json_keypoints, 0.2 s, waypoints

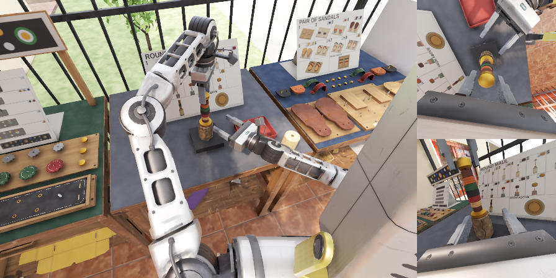R 537 148 120, 64 77 -1, 77 -64 0, 68. L 559 213 237, 0 0 -100, -97 24 0, 44. Base. Camera 16 188 666, 63 2 -77, 1 -100 -1
{"right": {"points": [460.4, 55.9, 121.0, 503.5, 176.2, 120.2, 571.1, 119.8, 120.4]}, "left": {"points": [558.4, 213.1, 356.6, 527.4, 220.7, 236.5, 589.9, 205.6, 236.6]}, "base": [0.0, 0.0, 0.000]}

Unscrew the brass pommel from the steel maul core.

{"right": {"points": [460.4, 55.8, 120.9, 503.5, 176.1, 120.2, 571.0, 119.8, 120.4]}, "left": {"points": [558.4, 213.3, 356.6, 534.3, 234.1, 236.5, 583.0, 192.3, 236.6]}, "base": [0.0, -0.1, 0.000]}
